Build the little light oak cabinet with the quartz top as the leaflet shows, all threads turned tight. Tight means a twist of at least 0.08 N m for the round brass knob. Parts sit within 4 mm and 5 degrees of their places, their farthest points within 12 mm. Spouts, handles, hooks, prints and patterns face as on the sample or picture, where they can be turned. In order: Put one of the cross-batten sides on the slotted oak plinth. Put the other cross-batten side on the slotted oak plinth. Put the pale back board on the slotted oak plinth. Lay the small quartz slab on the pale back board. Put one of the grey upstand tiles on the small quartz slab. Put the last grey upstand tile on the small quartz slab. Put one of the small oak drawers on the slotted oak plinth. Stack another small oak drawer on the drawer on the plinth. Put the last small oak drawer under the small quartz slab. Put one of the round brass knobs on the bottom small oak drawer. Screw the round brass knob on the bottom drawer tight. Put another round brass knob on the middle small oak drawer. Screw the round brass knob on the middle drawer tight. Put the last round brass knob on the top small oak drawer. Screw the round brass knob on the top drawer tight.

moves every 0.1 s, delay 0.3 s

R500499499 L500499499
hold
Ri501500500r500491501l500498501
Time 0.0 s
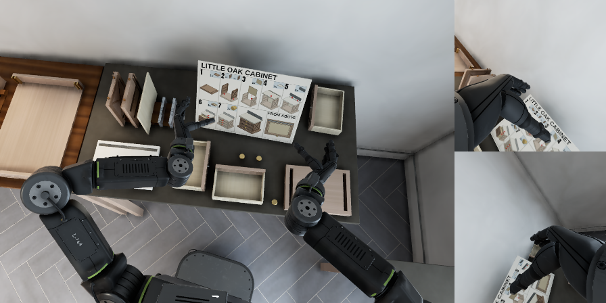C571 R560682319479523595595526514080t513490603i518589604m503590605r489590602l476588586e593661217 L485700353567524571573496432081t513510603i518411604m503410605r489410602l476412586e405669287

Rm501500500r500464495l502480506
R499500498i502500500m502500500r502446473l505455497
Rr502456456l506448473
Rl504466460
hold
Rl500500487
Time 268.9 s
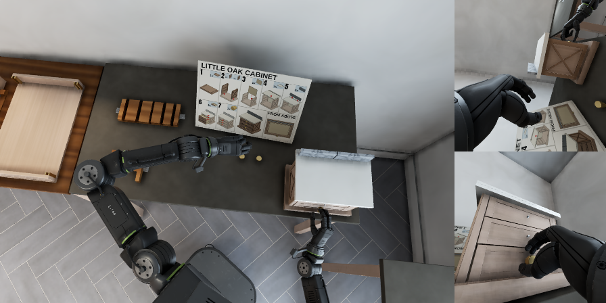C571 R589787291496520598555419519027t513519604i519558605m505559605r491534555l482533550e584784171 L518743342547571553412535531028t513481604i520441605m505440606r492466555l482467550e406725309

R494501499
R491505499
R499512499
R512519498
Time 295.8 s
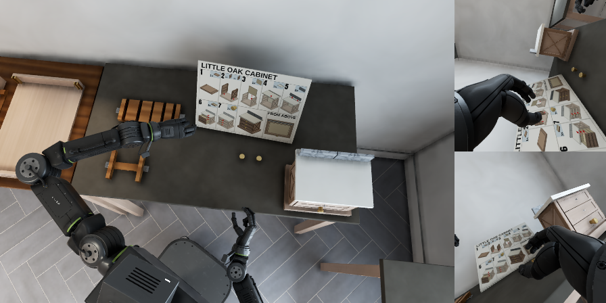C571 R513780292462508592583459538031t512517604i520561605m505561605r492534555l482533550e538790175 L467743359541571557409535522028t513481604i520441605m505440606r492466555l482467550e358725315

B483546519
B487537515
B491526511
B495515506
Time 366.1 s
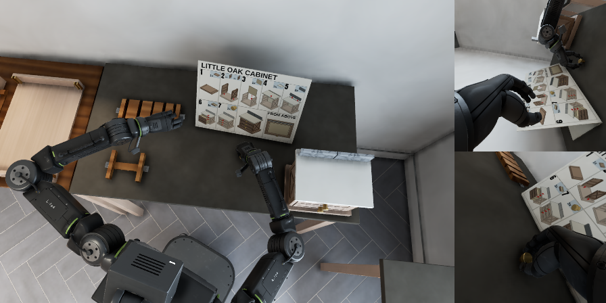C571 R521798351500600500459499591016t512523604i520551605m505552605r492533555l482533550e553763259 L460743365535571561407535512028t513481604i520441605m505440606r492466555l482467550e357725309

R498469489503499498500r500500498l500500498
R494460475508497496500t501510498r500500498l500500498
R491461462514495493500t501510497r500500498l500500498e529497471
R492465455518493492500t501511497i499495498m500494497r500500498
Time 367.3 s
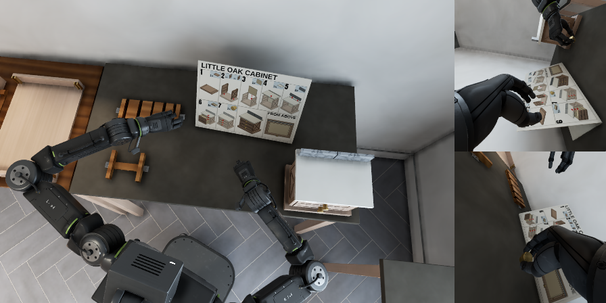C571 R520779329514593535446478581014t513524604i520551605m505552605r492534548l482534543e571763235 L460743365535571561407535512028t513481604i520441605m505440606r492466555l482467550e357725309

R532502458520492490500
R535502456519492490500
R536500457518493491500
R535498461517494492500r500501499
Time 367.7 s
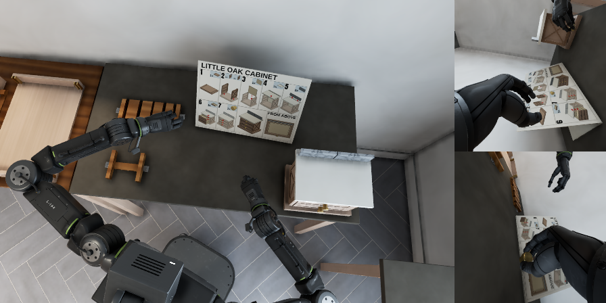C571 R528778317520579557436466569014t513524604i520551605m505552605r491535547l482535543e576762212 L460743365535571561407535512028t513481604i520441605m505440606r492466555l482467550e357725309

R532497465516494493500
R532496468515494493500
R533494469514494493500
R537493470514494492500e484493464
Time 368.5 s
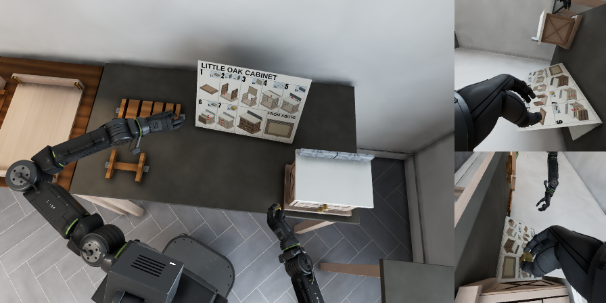C571 R552775291520543588418458539014t513524604i520551605m505552605r491536547l482535543e573748173 L460743365535571561407535512028t513481604i520441605m505440606r492466555l482467550e357725309

R565478492519495492500t499512497
R564478502518496492500
R556480508515496493500
R544483511511497495500
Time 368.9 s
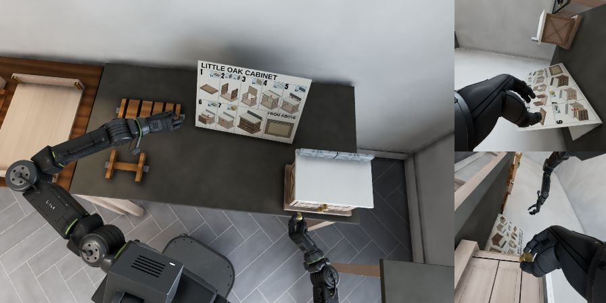C571 R570769283515522596411461523014t513524604i520551605m505552605r491536547l482535543e570747167 L460743365535571561407535512028t513481604i520441605m505440606r492466555l482467550e357725309

R527489509507499497500
hold
hold
hold
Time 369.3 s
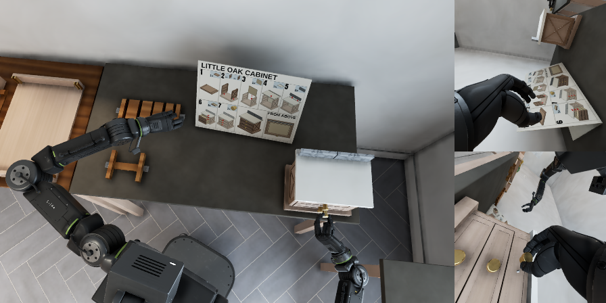C571 R590762285510503599407466510015t512524604i520551605m505552605r491536547l482535543e573752176 L460743365535571561407535512028t513481604i520441605m505440606r492466555l482467550e357725309

hold
hold
hold
hold
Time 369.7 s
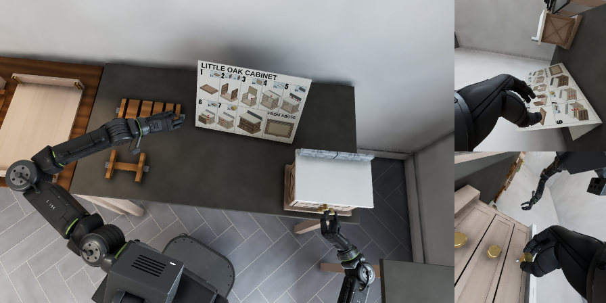C571 R593761286510500600406466509015t512524604i520551605m505552605r491536547l482535543e574754179 L460743365535571561407535512028t513481604i520441605m505440606r492466555l482467550e357725309

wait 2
R498499504
R498499509
R498499511
R499499509
R500500507
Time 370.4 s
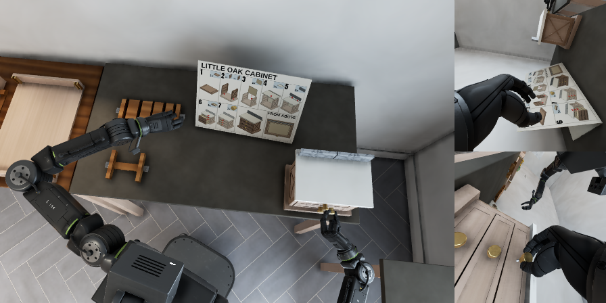C571 R593761286510500599406466510015t512524604i520551605m505552605r491536547l482535543e574754179 L460743365535571561407535512028t513481604i520441605m505440606r492466555l482467550e357725309

R500499505
R500499503
hold
hold
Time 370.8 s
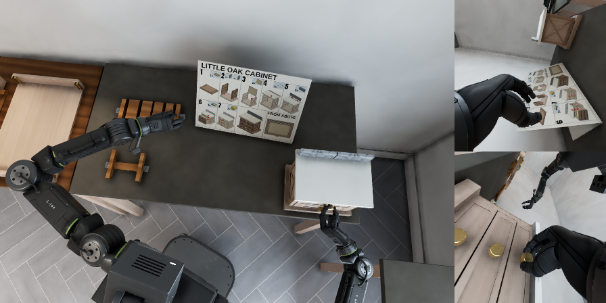C571 R593761290510500599406466509015t512524604i520551605m505552605r491536547l482535543e574756182 L460743365535571561407535512028t513481604i520441605m505440606r492466555l482467550e357725309

R499499500
hold
R499499500500500501500
R499499499501500508500
R499499499502500517500
R499499500503500531500
R499499500504500543500t502513496m500494498
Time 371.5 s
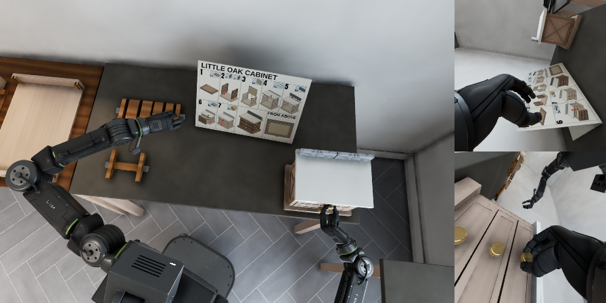C571 R593761291510500599406466510014t512524604i520551605m505551605r491536547l482535543e574757183 L460743365535571561407535512028t513481604i520441605m505440606r492466555l482467550e357725309

R499499500505500552500
R499499501506500555500
R500500501506500555500
R499500501506500555500
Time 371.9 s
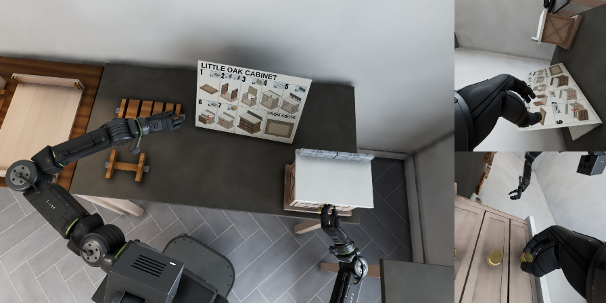C571 R593761291510501599421439508014t511524604i520551605m505551605r491536547l482535543e572762183 L460743365535571561407535512028t513481604i520441605m505440606r492466555l482467550e357725309

R499499501506501555500
R499499501506501556500
R499499501506501556500
R499500501506500555500
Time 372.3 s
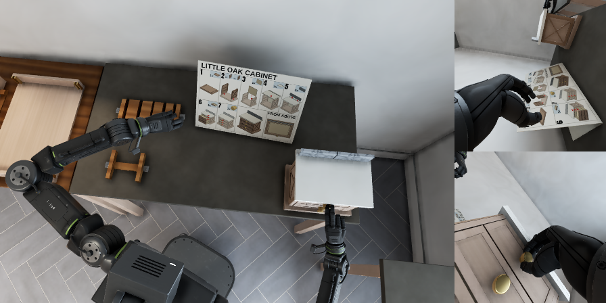C571 R593761291510500600474403503014t512524604i520551605m505551605r491536547l482535543e565772182 L460743365535571561407535512028t513481604i520441605m505440606r492466555l482467550e357725309

R500500501505500552500
R499499501505500548500
R498499501504500541500
R498499501504500533500e414541577
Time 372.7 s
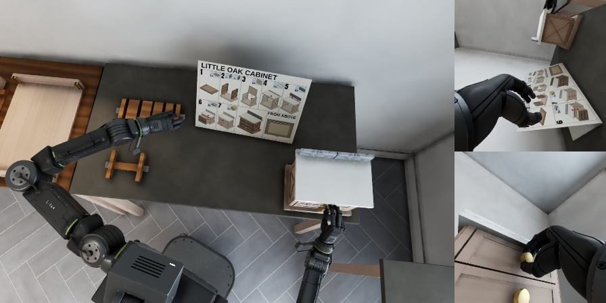C571 R593761291510500599540408496014t511524604i520551605m505551605r491536547l482535543e552785182 L460743365535571561407535512028t513481604i520441605m505440606r492466555l482467550e357725309

R498500501502500523500
R499501501501500513500t504513496
hold
hold
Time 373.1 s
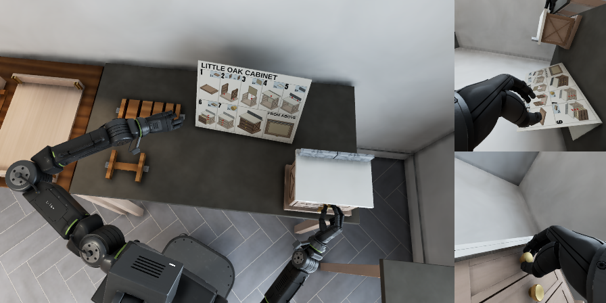C571 R593761291510500599579440492014t511524604i520550605m505551605r491536547l482535543e525803199 L460743365535571561407535512028t513481604i520441605m505440606r492466555l482467550e357725309

hold
R499499501500500500500
hold
Rt503512497i499493497
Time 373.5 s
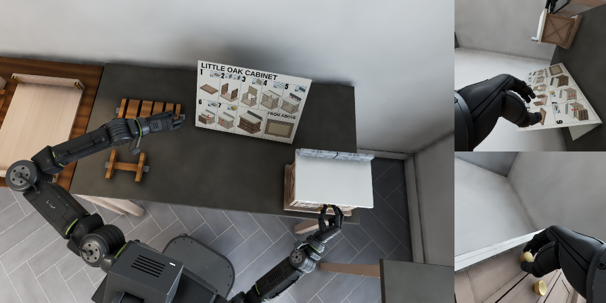C571 R593761291510500600586450491014t512525604i520551605m505552605r491536547l482535543e516805208 L460743365535571561407535512028t513481604i520441605m505440606r492466555l482467550e357725309

Rt501506499i499496499m500496499
Rt500501500i500500501m500499500
Rt500499500i500501500m500501500
Rt500499500i500502500m500502500
Rt500498500i500502500m500502500
Rt500497500i500503500m500502500
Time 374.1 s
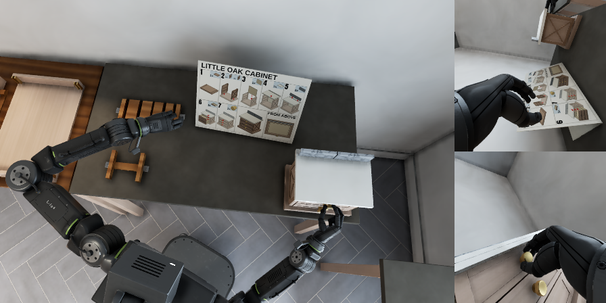C571 R593761291510500600586450491016t511524604i520552606m505552606r491536547l482535543e516805208 L460743365535571561407535512028t513481604i520441605m505440606r492466555l482467550e357725309

Rt501495500i500507500m500506500r500500502l500500502
Rt501497500i500505499m501506499r500499503l500499503
Rm501504499r500498506l500498505
Ri500501500m501501500r500500504
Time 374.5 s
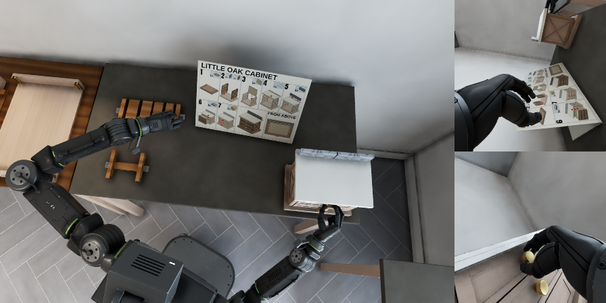C571 R593761292510500600586450492020t511522604i520554606m505555606r491536547l482535543e516805209 L460743365535571561407535512028t513481604i520441605m505440606r492466555l482467550e357725309

Rm500499500r500500502l500500503
R500499498r500500502l501500501
R499496497498497500500l501500501
R498492495495491501500l501500501e520496483
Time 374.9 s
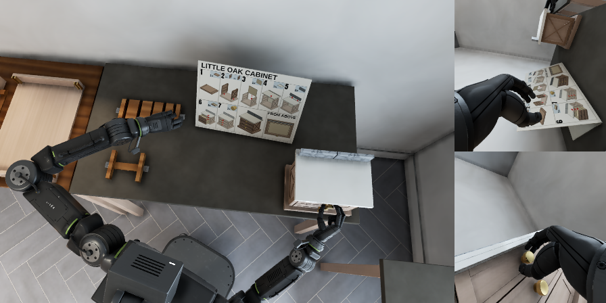C571 R593761292510500600586450492028t512519604i520559605m505561605r491534552l482533547e516805209 L460743365535571561407535512028t513481604i520441605m505440606r492466555l482467550e357725309

R494489494492486499500r500500502l500500501e534492469
R488488495490483495500l500500501e541488460
R488495496491486491500e540485456
R495508497494491489500e540479452
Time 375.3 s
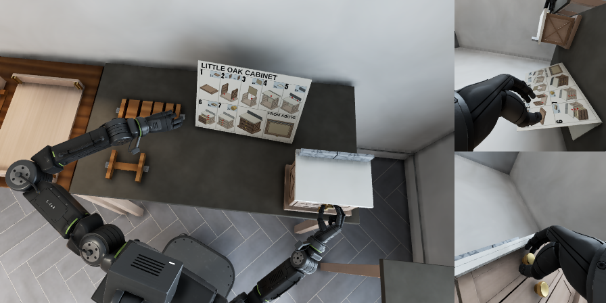C571 R592760291504504600586450498028t512519604i520559605m505560605r491534554l482533549e518805207 L460743365535571561407535512028t513481604i520441605m505440606r492466555l482467550e357725309

R504519498497496488500i502504500e552464442
R513525498498499489500i502503500e574437434
R519527498498501491500i500501500e579425445
R519513498498500491500i500499500m499493499e560437468
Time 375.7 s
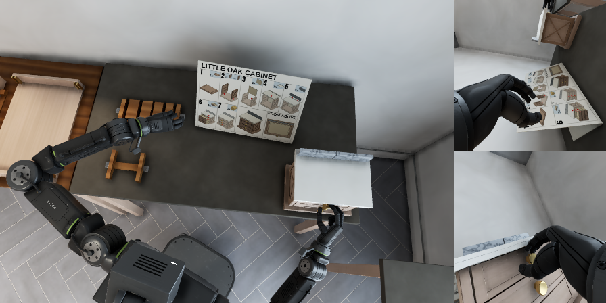C571 R589760290490513599580442516029t512519604i519559605m506562605r492534555l482533550e531800193 L460743365535571561407535512028t513481604i520441605m505440606r492466555l482467550e357725309

R512495498498500490500i498494500e532464488
R495477500498500489500i499495500m500499500
R477471501499500488500i500499500m500501500
R472480501499500488500
